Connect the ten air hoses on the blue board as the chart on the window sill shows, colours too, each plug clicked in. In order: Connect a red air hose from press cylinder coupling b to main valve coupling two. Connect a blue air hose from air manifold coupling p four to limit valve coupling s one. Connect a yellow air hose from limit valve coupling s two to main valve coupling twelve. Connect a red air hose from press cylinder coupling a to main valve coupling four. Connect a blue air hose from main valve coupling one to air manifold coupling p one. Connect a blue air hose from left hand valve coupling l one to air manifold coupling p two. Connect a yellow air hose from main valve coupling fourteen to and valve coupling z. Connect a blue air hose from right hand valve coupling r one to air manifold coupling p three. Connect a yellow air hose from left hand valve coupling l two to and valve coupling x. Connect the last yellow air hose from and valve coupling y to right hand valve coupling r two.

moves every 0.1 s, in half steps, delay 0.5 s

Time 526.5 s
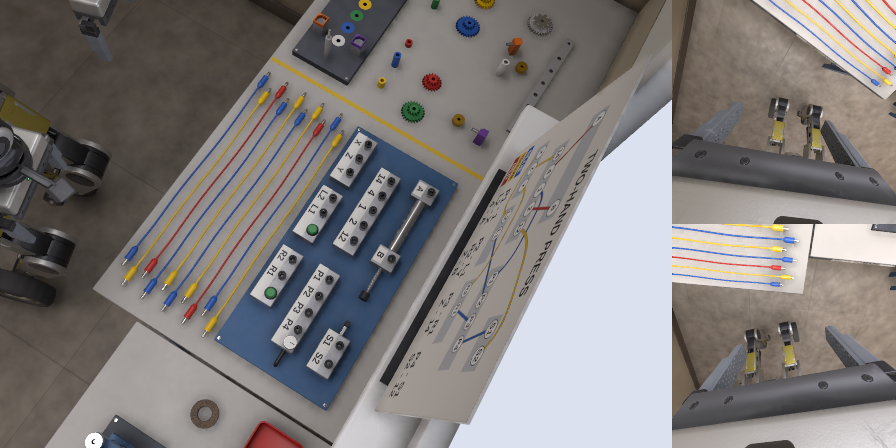C571 R406725332500600500477500403110e362681277 L425724410500600500477500403110e410682480

hold
B502500503
B509500512
B518500524
B526501536
B534502546
R503500503 L500500503 B540502556
B546502564
B551503570
B554504573
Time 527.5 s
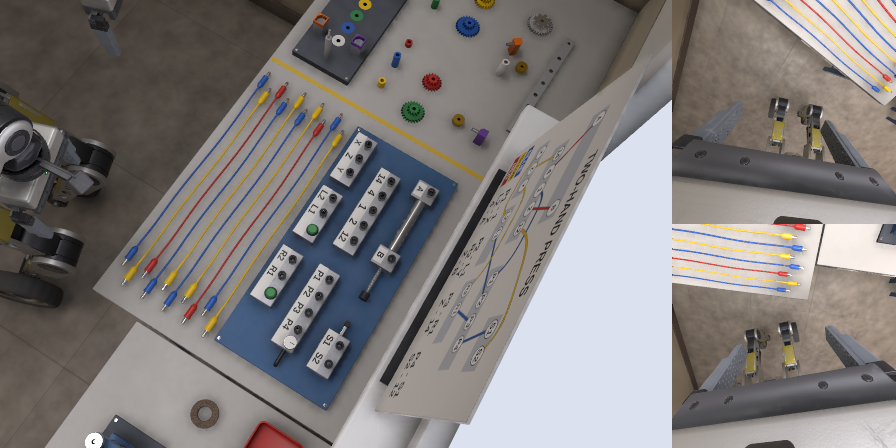C571 R414725335500600500482500402110e369681277 L429724414500600500482500402110e411682482

B555504576
R499500501 B555504577
L499500501 B555504576
B552504572
B548503567
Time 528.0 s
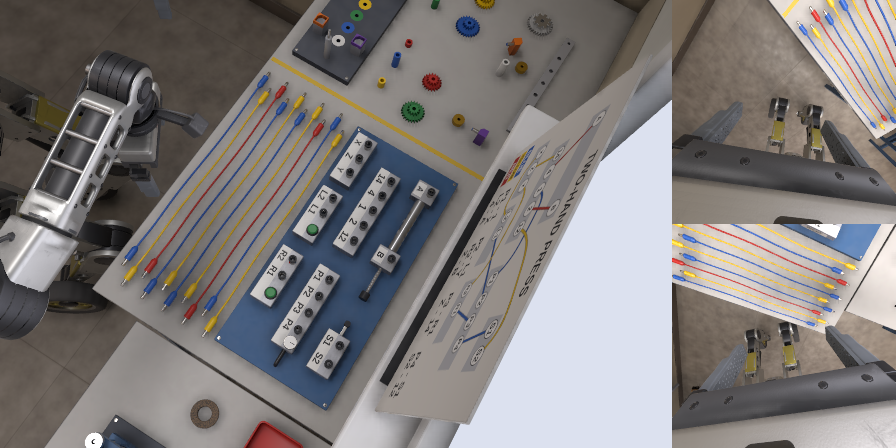C571 R445725352500600500503500400110e416680287 L443724431500600500503500400110e412682496

B543502560
B537502552
B530502542
L499500499 B523501531
L500500497 B514500519
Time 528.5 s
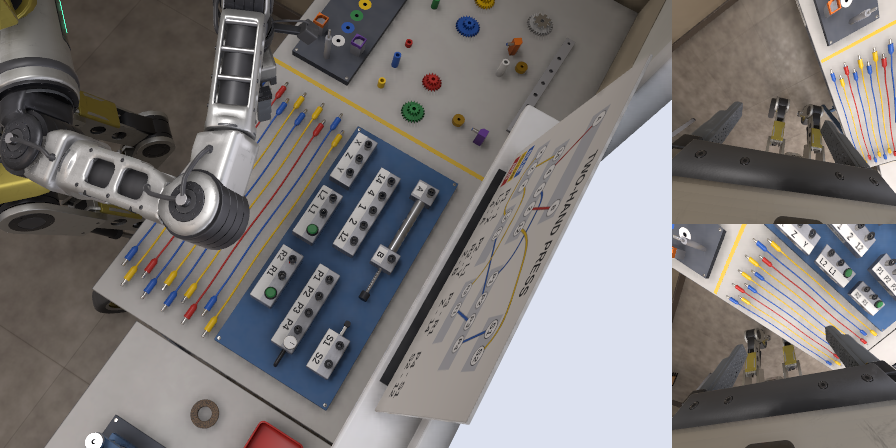C571 R484725389500600500533500406110e472680315 L458724464500600500533500406110e409682513

R498500496
R498498496 L500498497 B500500497
B500500487
B500500477
R501502499 B500500467
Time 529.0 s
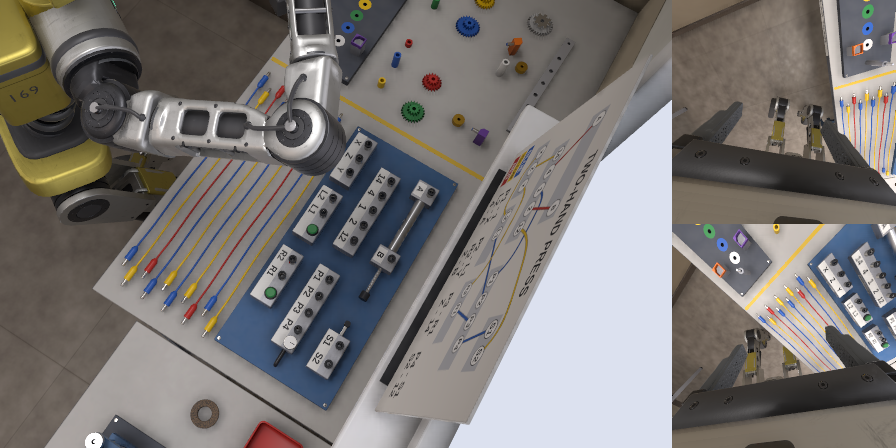C571 R500725413500600500548500412110e502680340 L461724482500600500548500412110e404682524

B500500459
L501500499 B501500452
B501500444
R501500499 B500500437
B500500432
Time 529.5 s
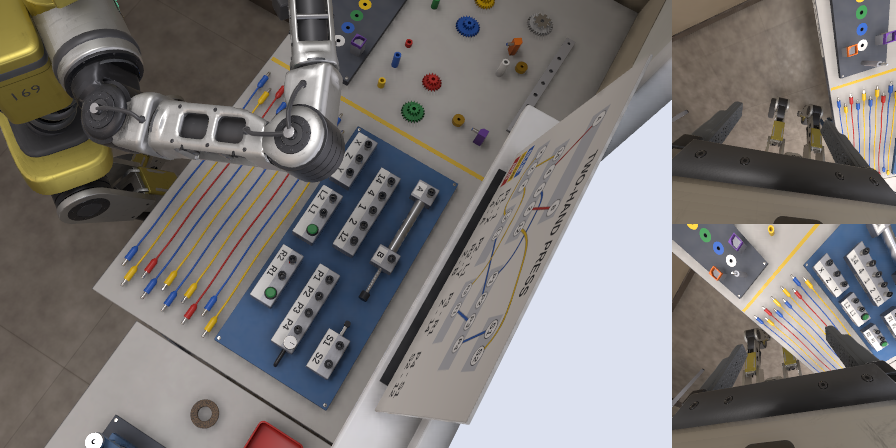C571 R500725408500600500544500410110e502681338 L465724480500600500544500410110e408682524

B500500427
B500500423
B500500421
B500500420
B500500419
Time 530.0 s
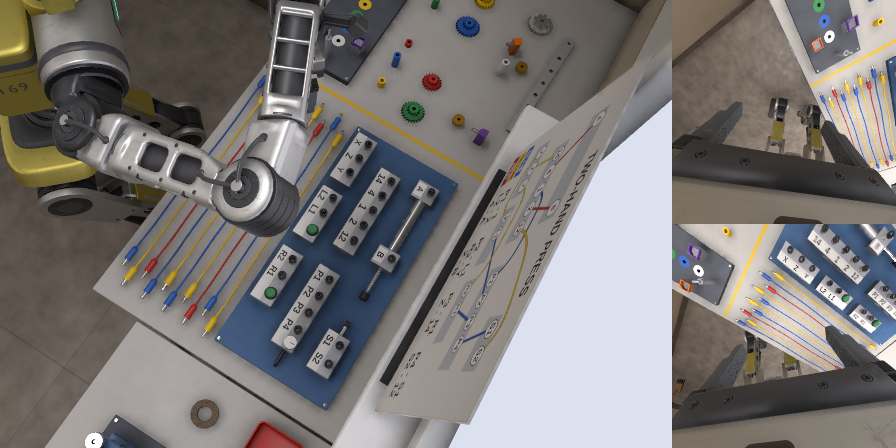C571 R500725390500600500528500404110e487681319 L478724466500600500528500404110e432682520

B500500420
B500500422
B500500425
B500500429
B500500435
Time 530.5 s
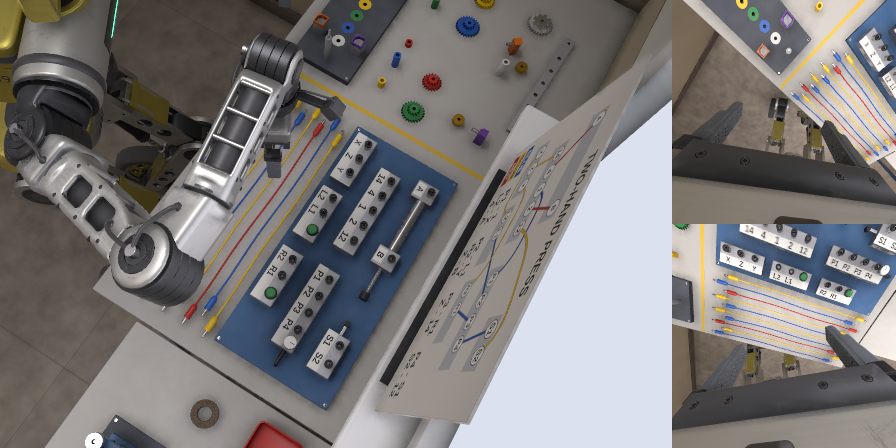C571 R490725359500600500496500400110e460681297 L494724438500600500496500400110e464682506

B500500441
B500500448
B500500455
B500500463
B500500472
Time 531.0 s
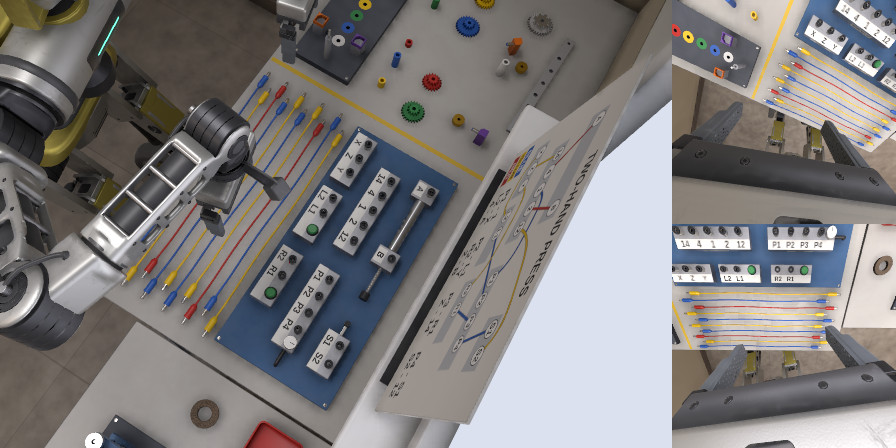C571 R474725335500600500467500405110e426681285 L500724410500600500467500405110e491682483

R501500501 B500500482
L500500503 B500500492
R501500501
hold
hold
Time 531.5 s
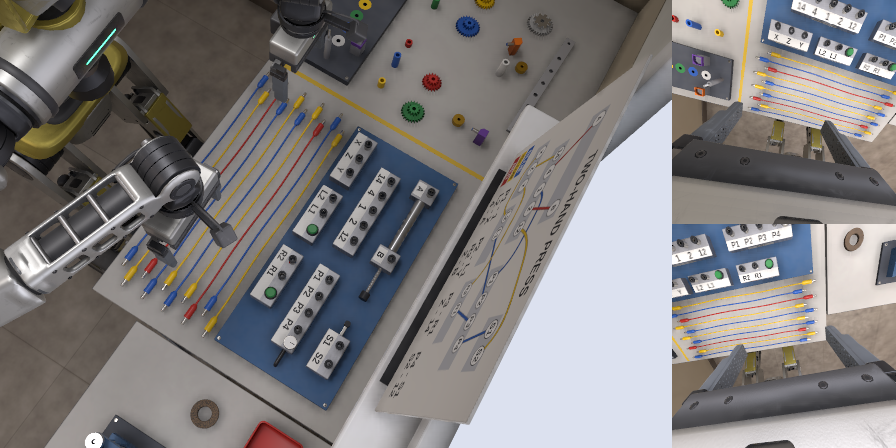C571 R461725323500600500451500413110e404681282 L500724392500600500452500413110e505682464

hold
hold
L497500500499498501500
L490502496497496506500
L483504492496494510500
L474504487493490516500e500500503
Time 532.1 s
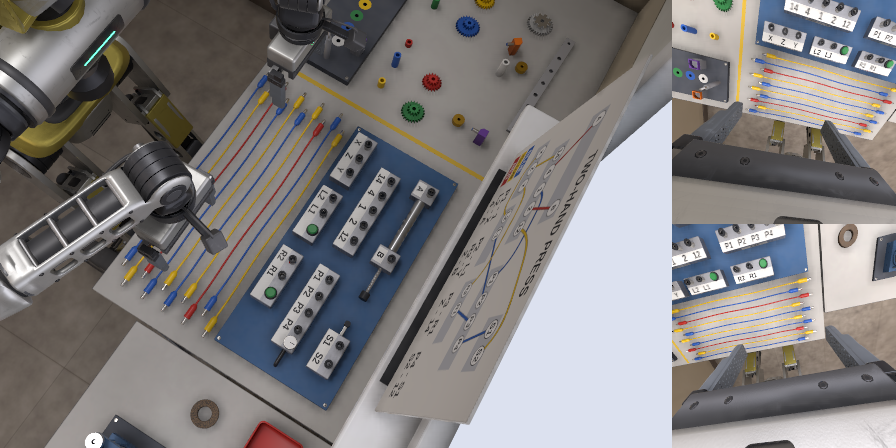C571 R459725322500600500450500414110e400681282 L500724390500600500450500414110e506682461

L466502484491486519500e499500504
L457500481489480523500e499502507
L450498477488476530500e499504507
L444494475490472537500e500506508
L440488471490468543500e500508508
L435480466490462548500e500508511
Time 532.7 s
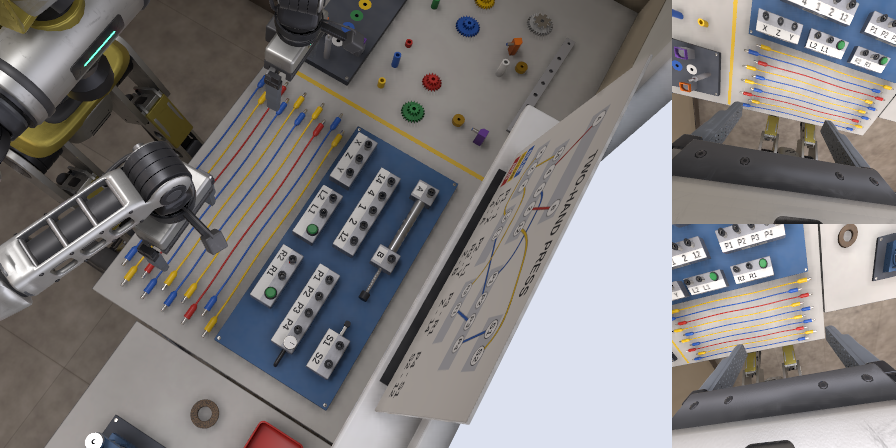C571 R459725322500600500450500414110e400681282 L496725389493600497454494411110e507682461

L432470464493458554500e500508511
L434458462496454560500e499508513
L441448458500450566500e499510513
L449436455505446573500e499510516
L462428453511442582500e499512516
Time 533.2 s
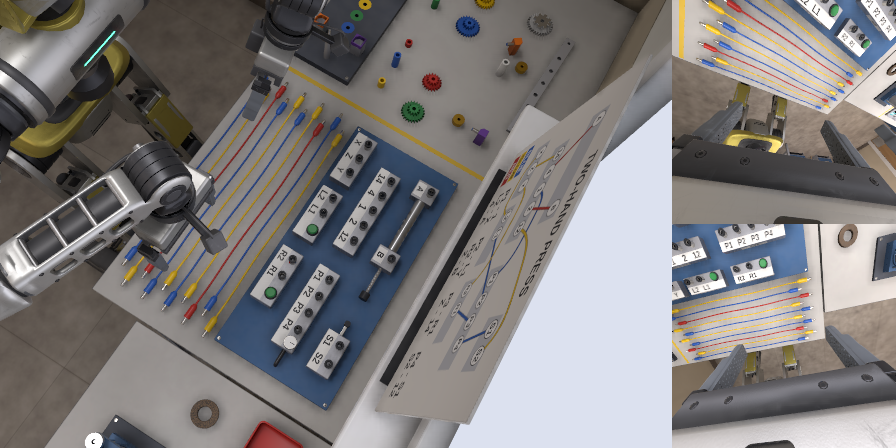C571 R459725322500600500450500414110e400681282 L482724382466593482481475405110e506683463

L477422451517442587500e499512516
L499418449521440594500e498512517
L518420449527440600500e498512517
L541428451531440607500e496510516
L565442451534442612500e498514520
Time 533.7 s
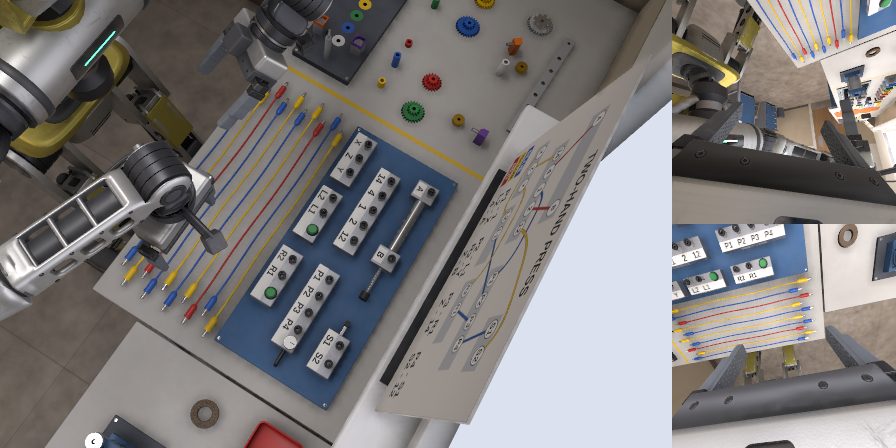C571 R459725322500600500450500414110e400681282 L465711371434562457540480410110e506685467

L584462458539442616500e496514518
L599484465540444621500e496514518
L608510473542444625500
L611544484543444626500
L607574497545442625500
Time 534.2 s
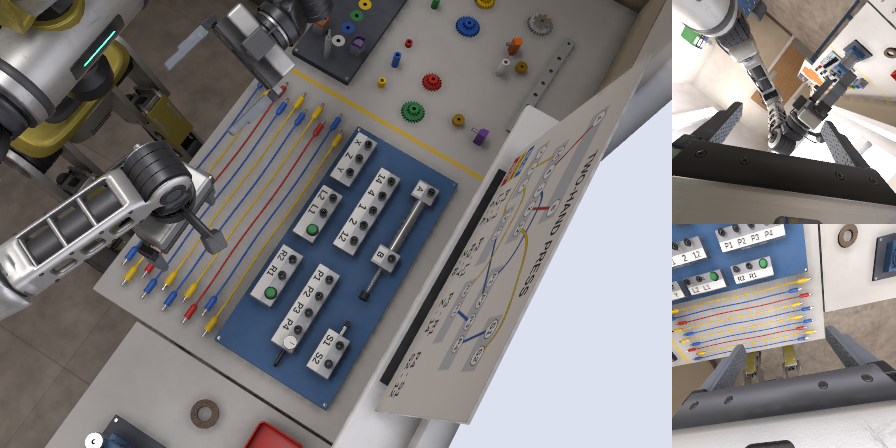C571 R459725322500600500450500414110e400681282 L465692359432517429570544444110e506688471

L596602509547442616500
L577624518550442605500
L556636528553444586500e505502489
L536642537560450565500e509500479
L520636546565460545500
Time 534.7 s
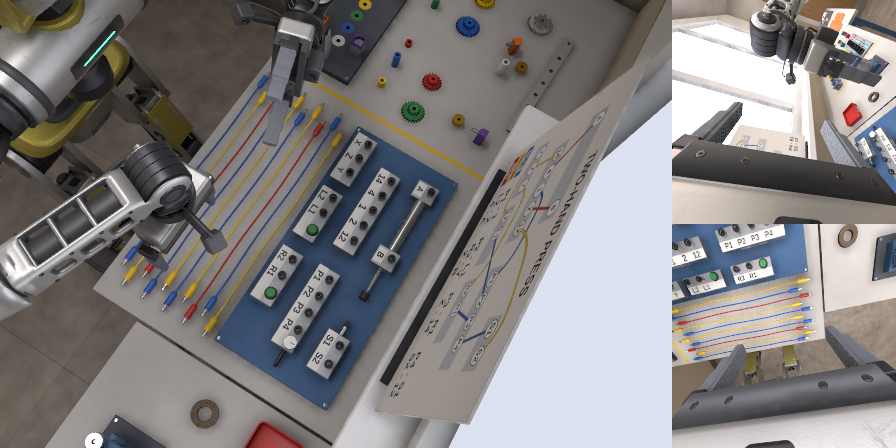C571 R459725322500600500450500414110e400681282 L493689349482497402482598501110e505691475

L509624552567470528500
L503608558570480511500
L500592564571490501500
L500572566572498494500e511482439
L499554568572504491500e510484437
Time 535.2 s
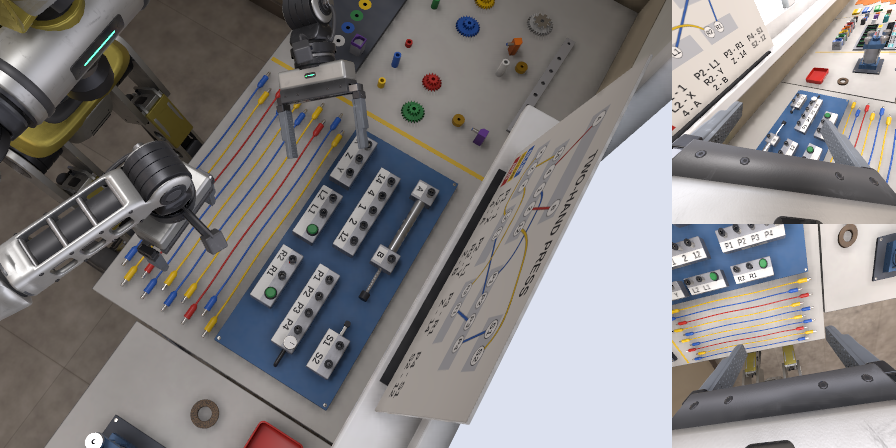C571 R459725322500600500450500414110e400681282 L512722354518546413410543504110e505692474

L500538566569508491500e505482436
L502522565566510491500e503480439
L502508562563510491500e500482442
L502496559561510491500e497484445
L500488555556510493500
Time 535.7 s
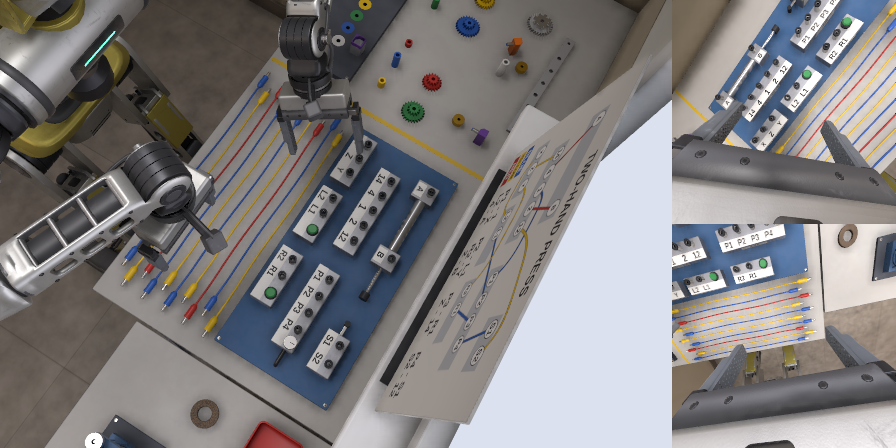C571 R459725322500600500450500414110e400681282 L513750370523590463405529511110e508687461

L499480548551508493500
L498474540547508494500
L498472534542506496500
L498474528538504498500
L498474523532504498500
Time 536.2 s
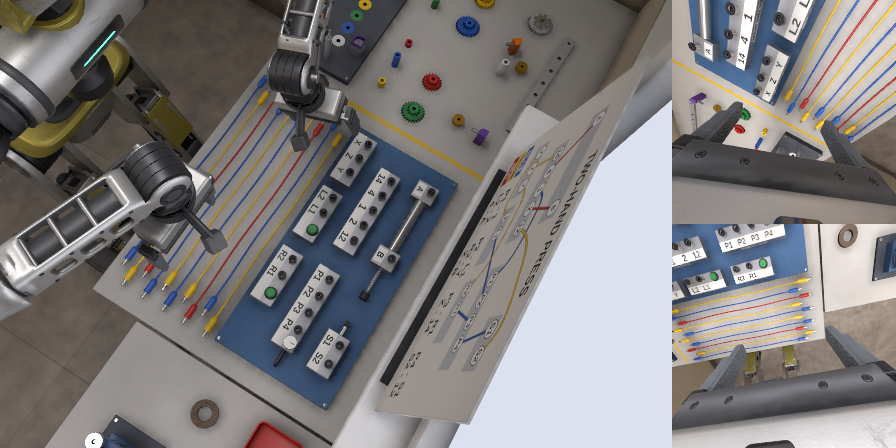C571 R459725322500600500450500414110e400681282 L513756388531593518409523536110e509683446

L498476517527504498500e495500476
L496480513521502498500
L497484509517502500500
L500488506511502500500
L500494503506500500500
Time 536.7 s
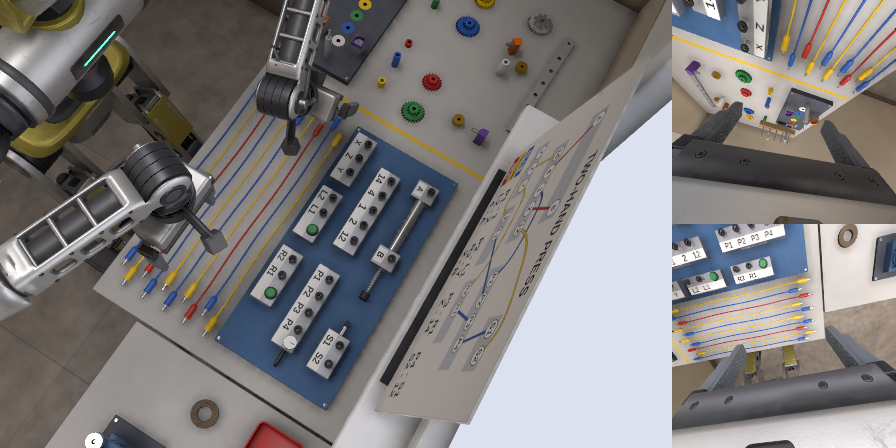C571 R459725322500600500450500414110e400681282 L513749398537577553413509549110e506679435

hold
hold
hold
hold
R500502506504502498500
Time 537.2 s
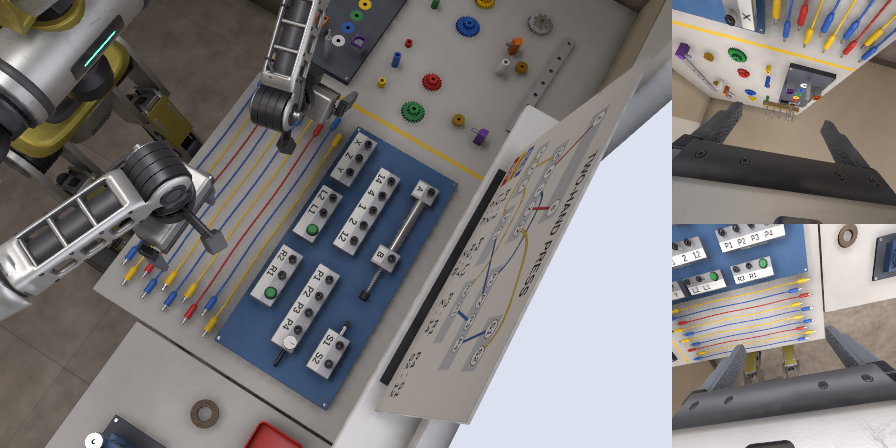C571 R459725322500600500450500414110e400681282 L512744402539565565415500552110e505678430

R500502517510504498500
R499502527516504501500
R501502537521506501500e499502499
R500502547528510499500e494504497
R500498555535514500500e494510495
R500492564541518503500e494512495
R502484571545520504500e494512495
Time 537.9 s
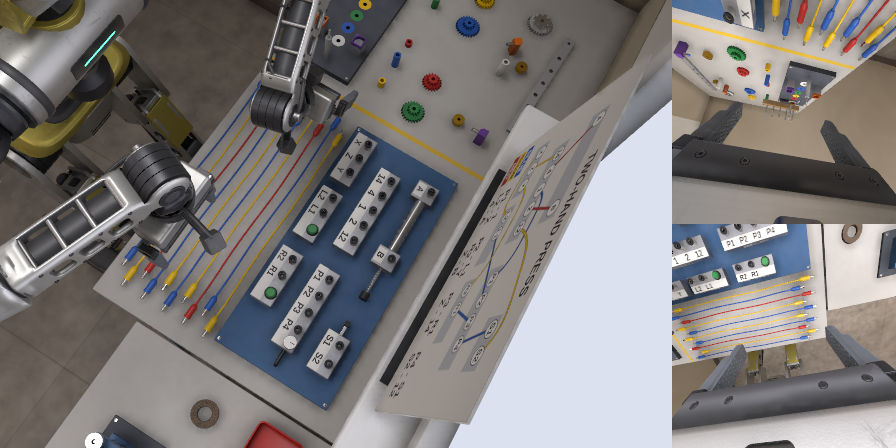C571 R459725323501600502449502414110e400681282 L512744402539565566414500552110e505678430

R502476576550524506500e493514493
R504464578555528511500e491516492
R508450576560532515500e488516492
R515436572564538519500e488520492
R522424564569542524500e488522492
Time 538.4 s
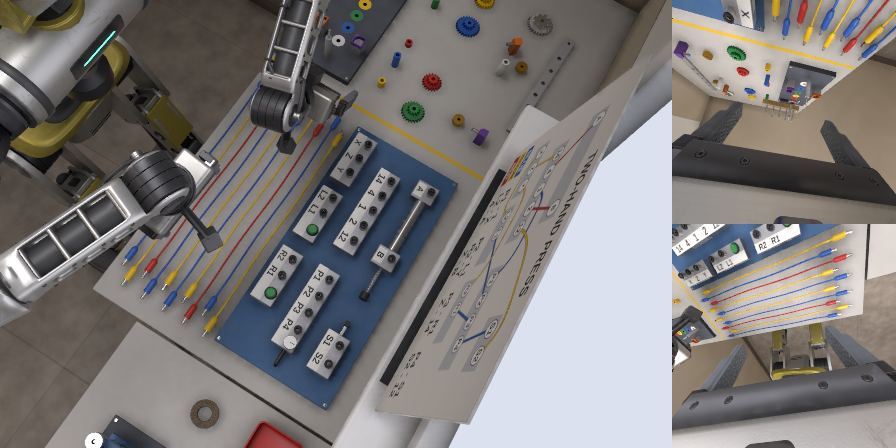C571 R459725337502595531439526425110e399683281 L512744402539565566414500552110e505678430

R528414552573544530500e484522491
R538408533576546536500e486522492
R548406513578548543500e484526491
R559410490581550549500e483524492
R568420466582552556500e481522493
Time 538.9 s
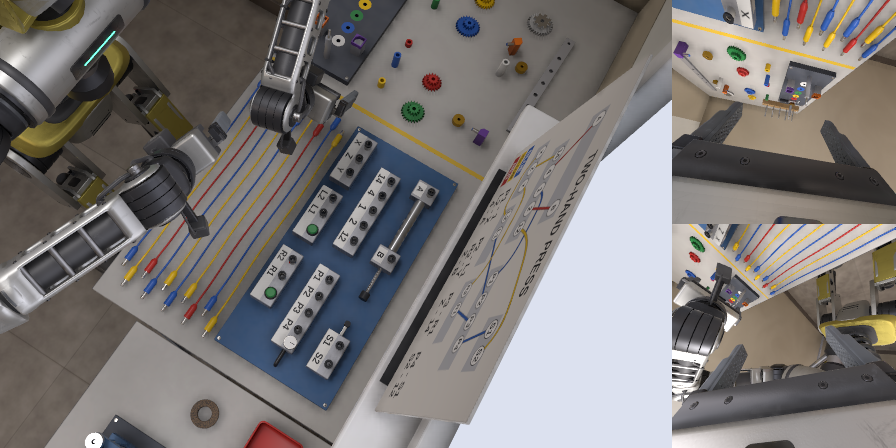C571 R461713358508567574419547466110e397687279 L512744402539565566414500552110e505678430

R573436443582552561500e481526493
R580460424581552566500e483520495
R588494421575550569500
R594530432561548569500
R595562446547548567500
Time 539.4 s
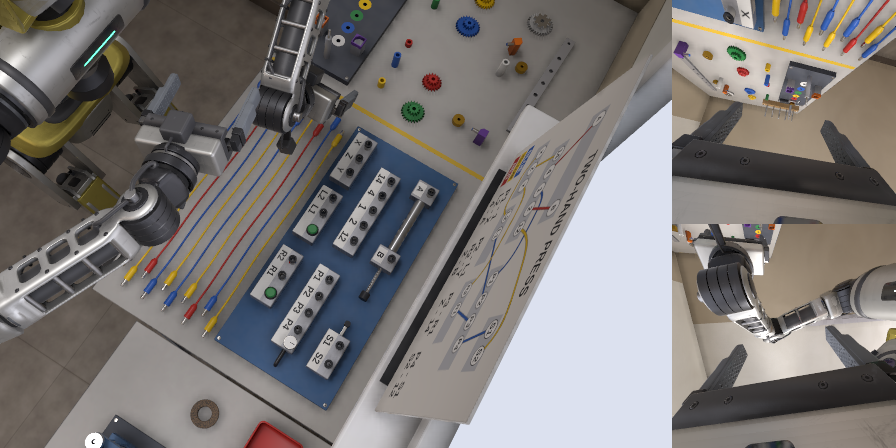C571 R473689364533511594406513532110e393693277 L512744402539565566414500552110e505678430

R586586455536548567500
R571606454530548567500e546482513
R551616452525550567500e543486513
R530626451520552569500e541484514
R507628452515554566500e542478517
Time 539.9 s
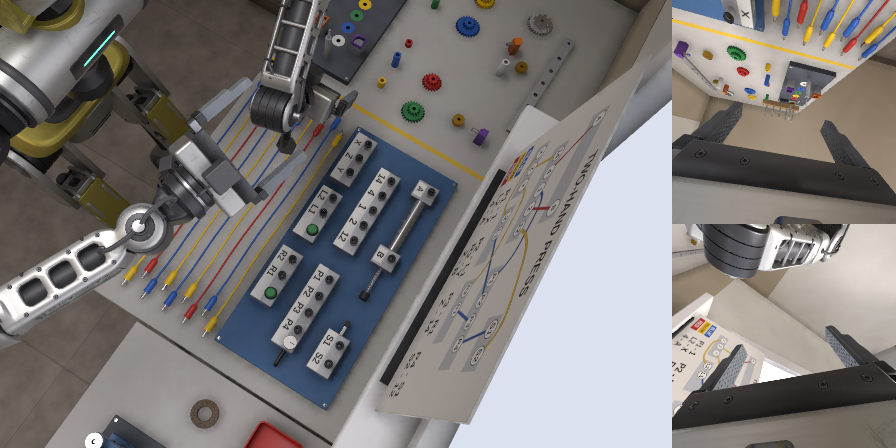C571 R495683346576488564447431550110e391697276 L512744402539565566414500552110e505678430

R486624451509554563500
R465618450503554564500
R448608451499552562500
R432594452495550558500e536478523
R421580453489550555500e532474522
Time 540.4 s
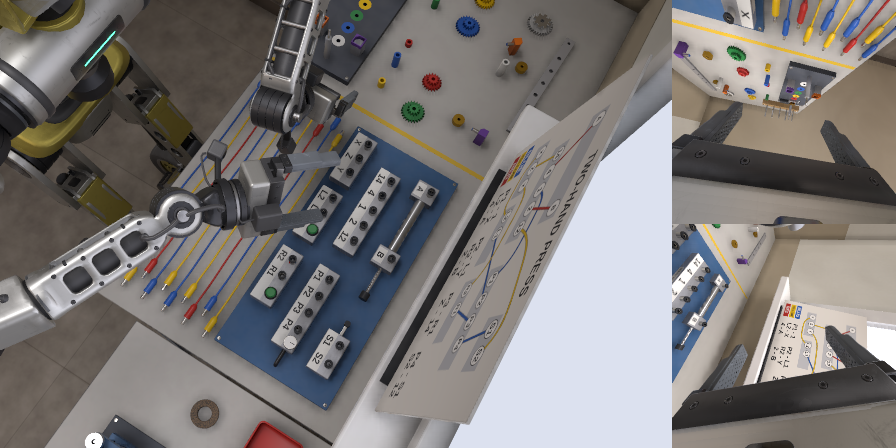C571 R512711333592531525522408533110e402692279 L512744402539565566414500552110e505678430

R414560454483548553500e530476523
R410544459482544549500
R408528463479542546500
R413514467479538543500
R419502473477534539500
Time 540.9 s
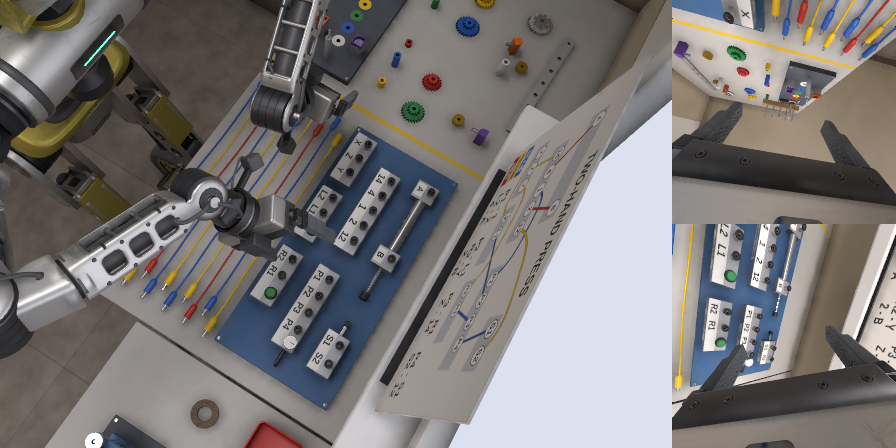C571 R503740322567574490575434507110e412687284 L512744402539565566414500552110e505678430

R424492475476530535500
R432484479475526532500
R439478483478522529500
R447476486479520525500
R457478490482516522500
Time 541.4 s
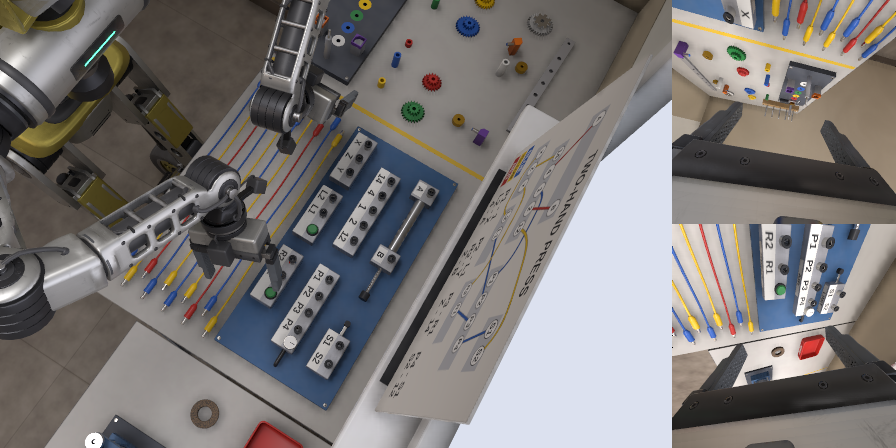C571 R477753310511589456594476475110e419683289 L512744402539565566414500552110e505678430

R466480492485514519500
R474482495486510515500
R480484498490506510500
R487490499493504507500
R493496499
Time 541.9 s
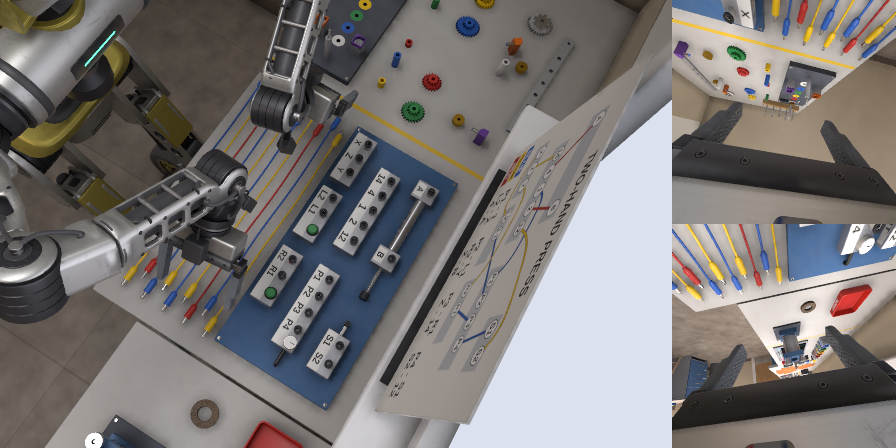C571 R459749304475576439590494456110e423680293 L512744402539565566414500552110e505678430

hold
hold
hold
R501530499500500500460e512492514 L499530499501500499460e497500483
R501562499500500500460e525504518 L499562499501500499460e498512470
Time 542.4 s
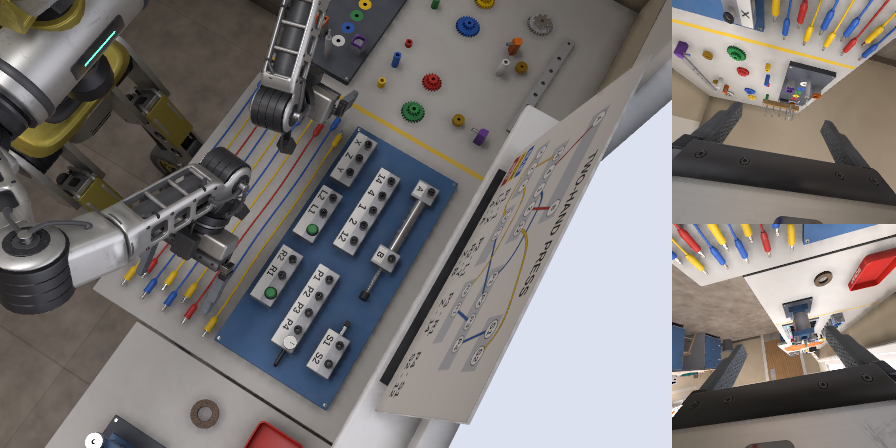C571 R452744303461565434586500449110e425679295 L512744402539565566414500552110e505678430

R501584499500500500460e530532509 L500584500500500500460e506534470
R500594500501500499460e531552502 L500594500500500500460e512552473
R500600500501500499460e531560502 L499600499500500500460e511560471
R501598499500500500482e527570501 L499598499500500500484e509564473
R501588499e520568499 L499588499e509564484
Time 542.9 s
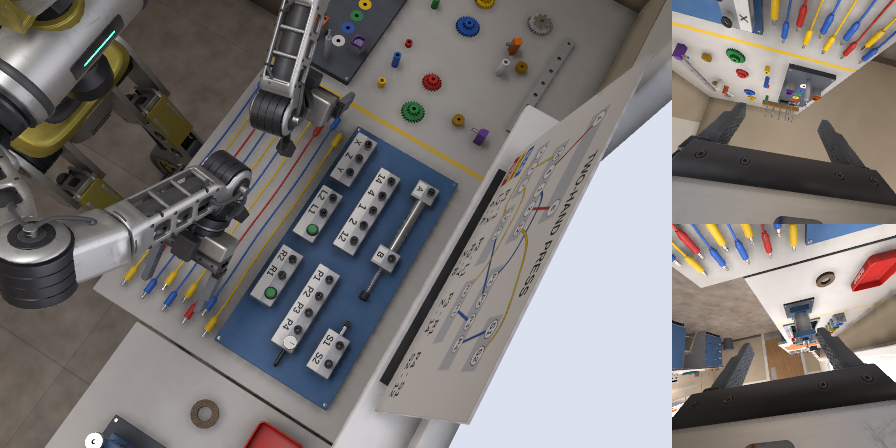C571 R452748303460564434586500448074e426678296 L512748402540564566414500552086e505678428

R499570499 L499570499
R500540500 L497540500
R500514500
L500500500
hold
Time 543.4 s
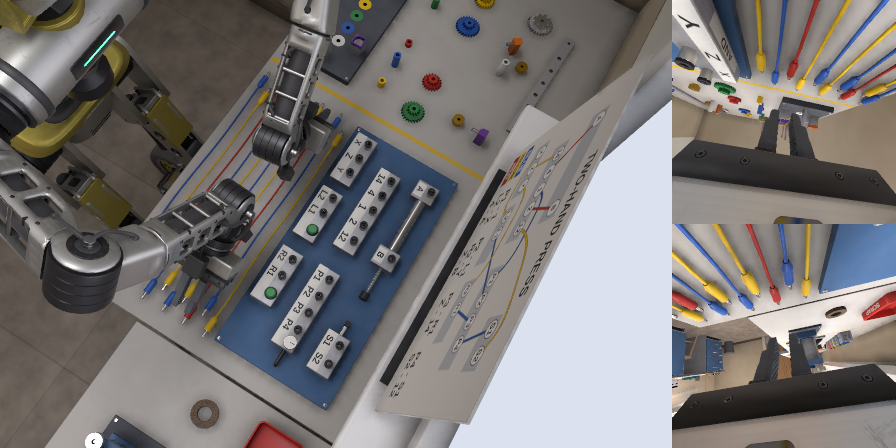C571 R452774303460564434586500448016e434692298 L512774402539564566414500551016e507692420

hold
L500500500
hold
hold
R501514501500502500500 L500516500
R502528504500504500500 L501530499
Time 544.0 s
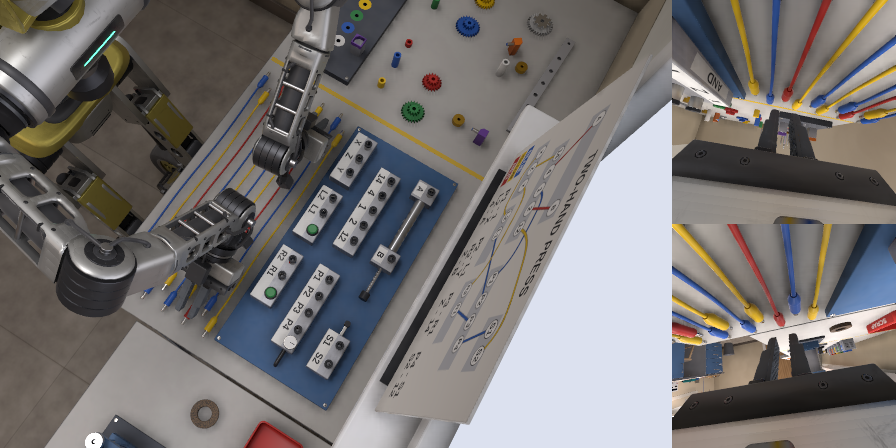C571 R452781302460564434586500448016e436699298 L511781401539564566414500551016e508700418

R500532503 L501534499
R500528500 L499528499
R500518500 L499518499
R500508500 L501508499
hold
hold
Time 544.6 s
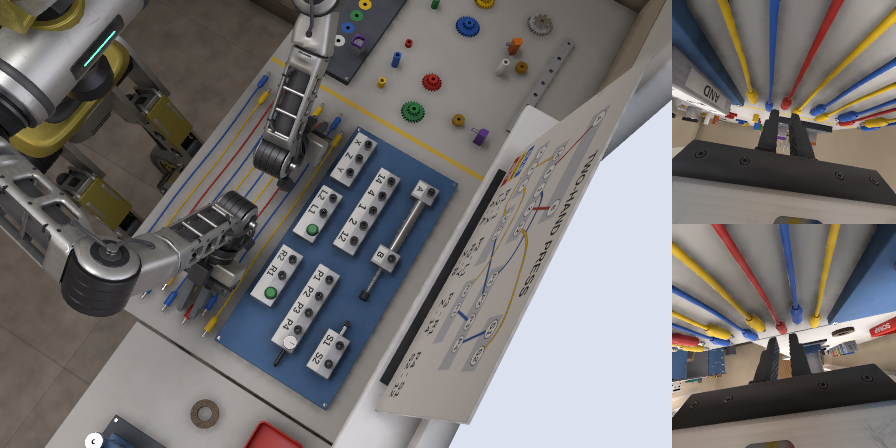C571 R452785303459564435585500447016e437702299 L512785401539564566414500551016e507702417

hold
R500500500
hold
hold
hold
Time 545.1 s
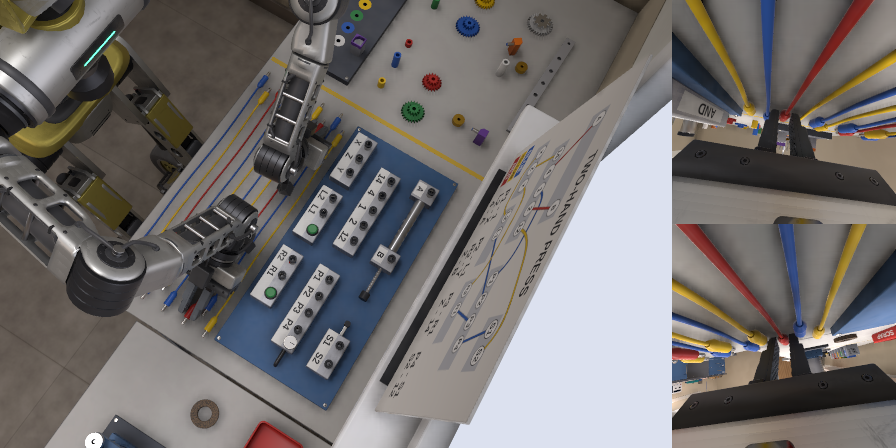C571 R452788303459564435585500447016e438705299 L512789401539564566414500551016e507705416

hold
hold
hold
R500500500500500500484 L500500500500498500484
hold
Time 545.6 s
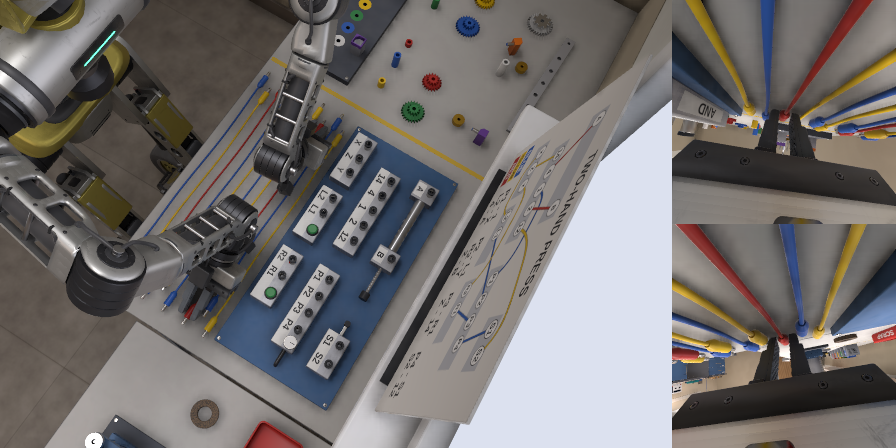C571 R452788303459564435585500447016e438705299 L512789401539564566414500551016e507705416

hold
hold
R504494501 L499496499
R509478505501500499500 L498484496497500500500
R520462511505502494500 L500470492492500503500
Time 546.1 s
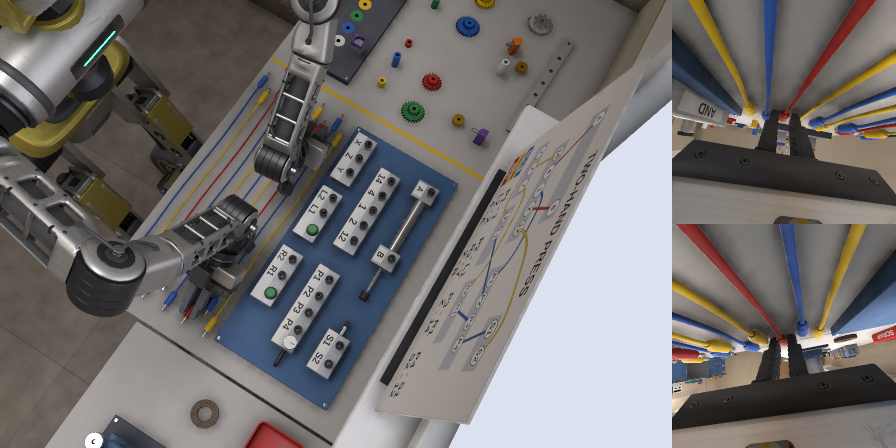C571 R452788303459564435585500447011e438705299 L512789401539564566414500551011e507705416

R534452516511506486500 L502460486480496506500
R547452517516510480500 L505458480473494508500
R556458520521512475500e484464491 L508458474469492509500
R560464521520512473500 L509462470466492512500
R563468521520512473500 L512466467466492512500
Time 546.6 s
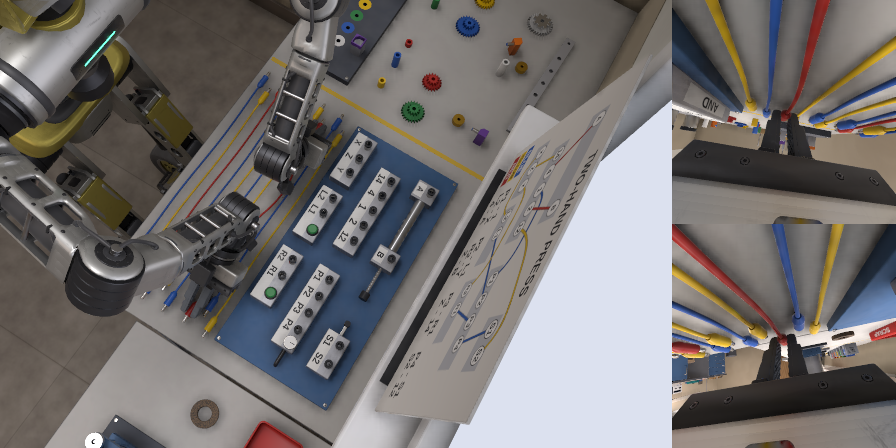C571 R454785304460565436585500447011e438704299 L511786400539565565414500551011e507704416

R564472519520512473500 L515470464466492512500
R566474521522510471500 L516472460466492512500e503484541
R566476521522510471500 L516474460466492509500
R567480519522512474500 L517478458466494509500
R567482519522512474500 L519482460465494511500
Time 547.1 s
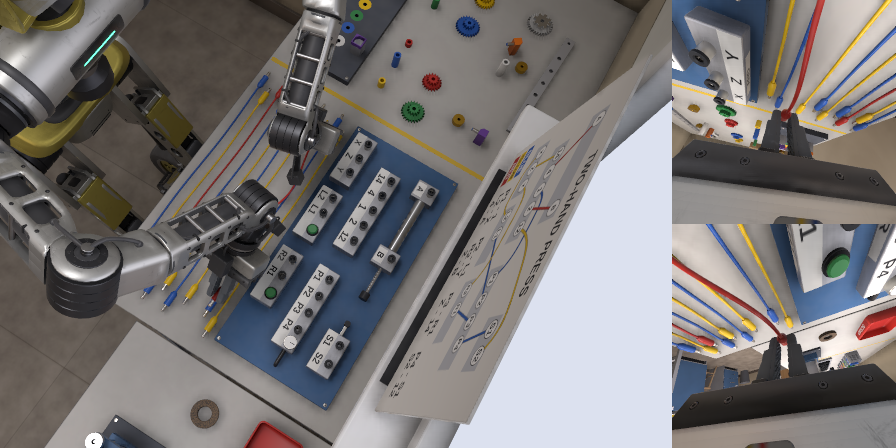C571 R468774309470582451578492438011e434695297 L513775394528584547411505544011e510695429

R567484519520510473500 L520486458466492512500
R567486519520510473500e499502499 L519486457466492512500
R567488519522512471500e503506500 L519488457465492511500
R567490519522512471500e501510499 L519492457466492509500
R568492518520512473500 L520494456466492509500
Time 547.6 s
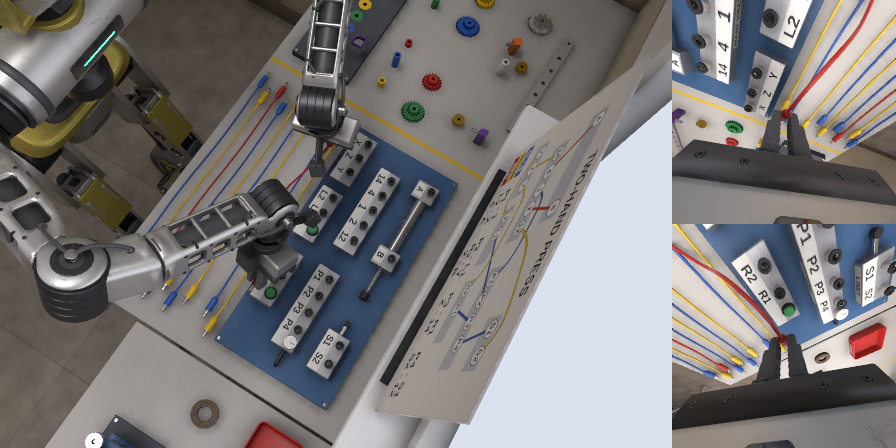C571 R486767314489595472568487428011e432693295 L518768383517597520407509536011e511692440

R570494516522510474500 L520496456466492512500
R568496518522510474500 L519498457465494511500
R568498518522512471500 L517500456465494511500
R570500516522512471500 L517502456465492511500
R568504515520512473500 L519506457465492511500e502526507
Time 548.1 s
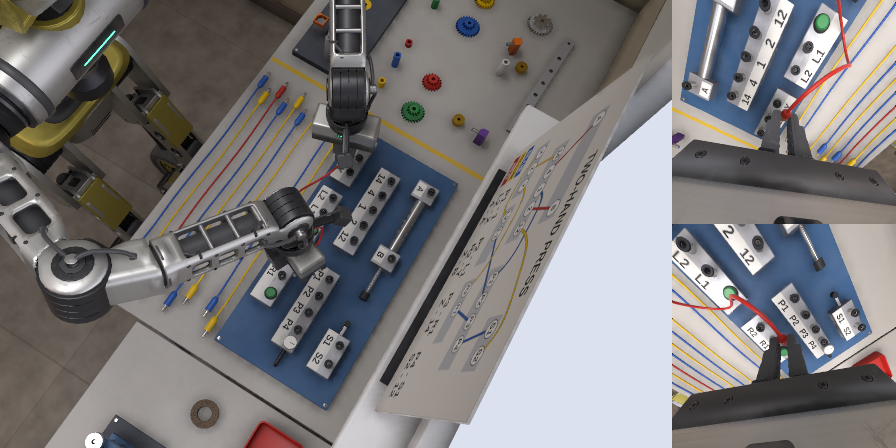C571 R504764320512599492556486418011e433695295 L523765371506599489404508526011e512695447

R568508515520512473500 L519508457468492511500e502530504
R568512515522512471500 L517510456468492511500e500538500
R568516515522510471500 L514514456471494508500
R563520512518510475500 L512516459478496506500
R551520513512508484500 L508516466489498503500
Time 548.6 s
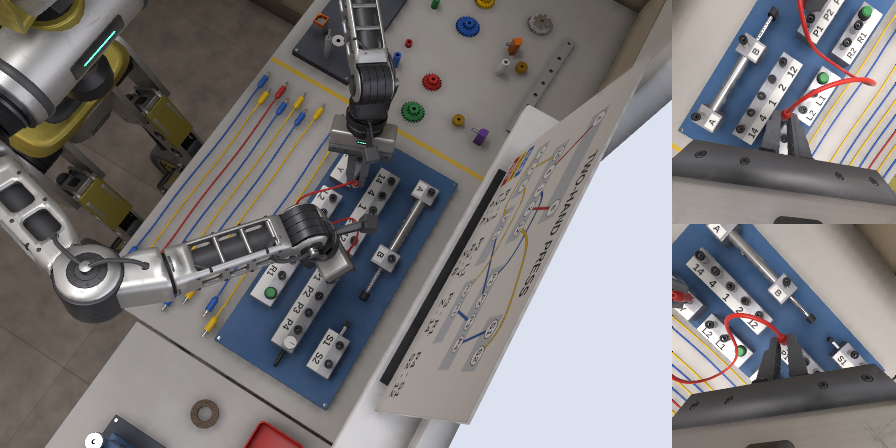C571 R521763324534594507545491411011e435702296 L527764360498592461402505518011e513703452

R536520509507504490500 L504514476
R517512505 L501508487
hold
R500498500
hold
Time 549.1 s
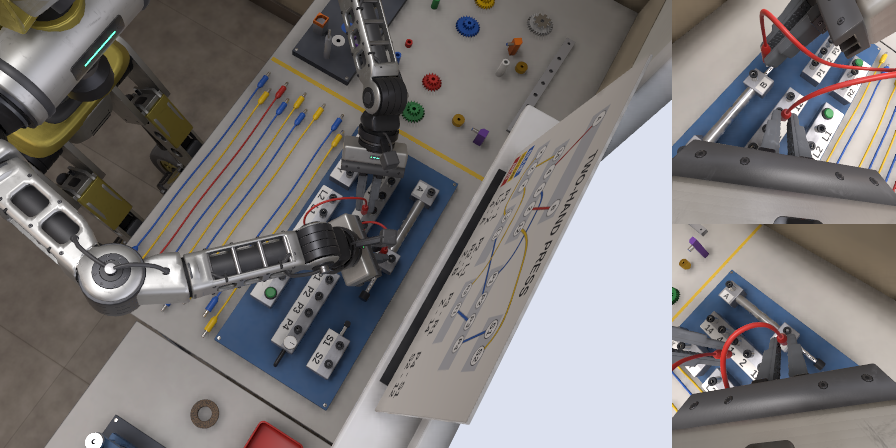C571 R541767328559579520533499406011e439713300 L532768348493577437401500511011e513712451

hold
hold
hold
R503506497 L501504499
R507512496 L501508499
